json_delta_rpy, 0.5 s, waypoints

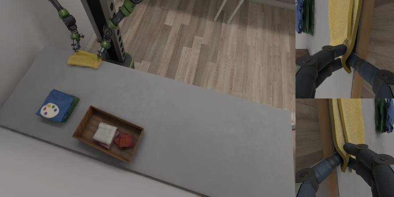R 266 -113 809, 85 26 -45, 47 0 88, 0, tips 0 -7 147, 12 6 148, -12 6 148. L 270 117 809, 85 -26 -46, -47 0 -88, 0, tips 0 9 146, 12 -5 148, -12 -7 147. Base. Camera 887 732 1835, -33 -9 -94, -28 96 1

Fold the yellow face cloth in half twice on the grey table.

{"right": {"position": {"x": 4.1, "y": 0.4, "z": 19.8}, "rotation": {"roll": 0.2, "pitch": 4.3, "yaw": 0.0}, "thumb": {"thumb_x": 0.0, "thumb_y": 14.9, "thumb_z": -7.4}, "index": {"index_x": 0.0, "index_y": -12.2, "index_z": -5.4}, "middle": {"middle_x": 0.0, "middle_y": -11.9, "middle_z": -5.3}}, "left": {"position": {"x": 3.1, "y": -0.1, "z": 19.9}, "rotation": {"roll": -0.3, "pitch": 4.3, "yaw": 0.0}, "thumb": {"thumb_x": 0.0, "thumb_y": -13.9, "thumb_z": -6.3}, "index": {"index_x": 0.0, "index_y": 12.0, "index_z": -5.7}, "middle": {"middle_x": 0.0, "middle_y": 8.3, "middle_z": -3.3}}}
